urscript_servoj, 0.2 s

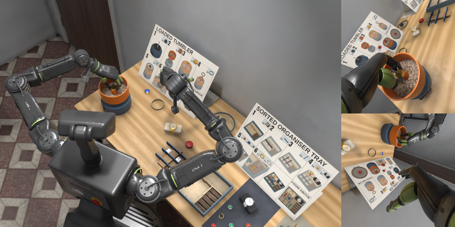R joints 114 43 -73 109 88 -74 -46, 497 -112 358, 82 -17 -55, -1 95 -31, 96, tips 15 -12 123, 21 106 124, 4 106 125, -13 107 122, -28 104 102. L joints 106 64 -99 102 115 -58 -29, 477 226 143, 3 -3 -100, -46 88 -4, 21, tips 15 -31 124, 24 -66 125, 6 -67 126, -10 -42 57, -22 -41 52. Torso joints 318. Base. Camera -410 -534 1522, 51 26 -82, 44 -90 -1
servoj([1.9922, 0.7572, -1.2694, 1.8974, 1.5353, -1.2937, -0.7974]) # right
rq_move(0) # right
set_thumb([0.015, -0.012, 0.123]) # right
set_index([0.021, 0.106, 0.124]) # right
set_middle([0.004, 0.106, 0.125]) # right
set_ring([-0.013, 0.107, 0.122]) # right
set_little([-0.028, 0.104, 0.102]) # right
servoj([1.8441, 1.1180, -1.7305, 1.7874, 2.0087, -1.0042, -0.5077]) # left
rq_move(200) # left
set_thumb([0.015, -0.031, 0.124]) # left
set_index([0.024, -0.066, 0.125]) # left
set_middle([0.006, -0.067, 0.126]) # left
set_ring([-0.010, -0.042, 0.057]) # left
set_little([-0.022, -0.041, 0.052]) # left
set_torso([0.318])
set_base([0.000, 0.000, 0.0000])

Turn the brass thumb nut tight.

servoj([1.9939, 0.7569, -1.2686, 1.8983, 1.5360, -1.2951, -0.7963]) # right
servoj([1.7829, 1.0658, -1.6660, 1.6659, 2.1587, -1.1440, -0.8239]) # left
rq_move(239) # left
set_thumb([0.015, -0.036, 0.123]) # left
set_index([0.023, -0.063, 0.125]) # left
set_middle([0.007, -0.061, 0.124]) # left
set_ring([-0.011, -0.042, 0.056]) # left
set_little([-0.022, -0.042, 0.051]) # left
